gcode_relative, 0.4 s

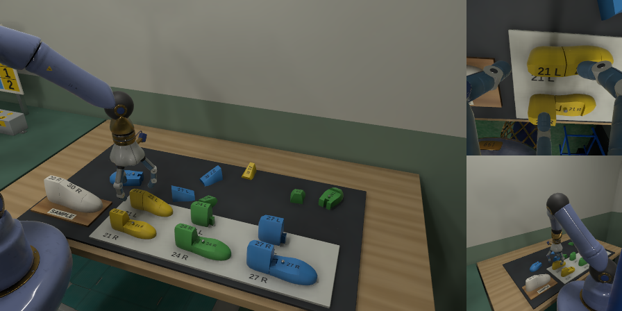R 437 -82 99, -1 -1 -100, -44 -90 1, 84, tips 0 -51 147, 43 25 146, -43 25 147. Base. Camera -279 -655 731, 80 29 -52, 34 -94 0

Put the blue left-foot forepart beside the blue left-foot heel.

G91 G1 X83.6 Y76.2 Z0.6 A0.2 B-0.3 C4.1 S86.4
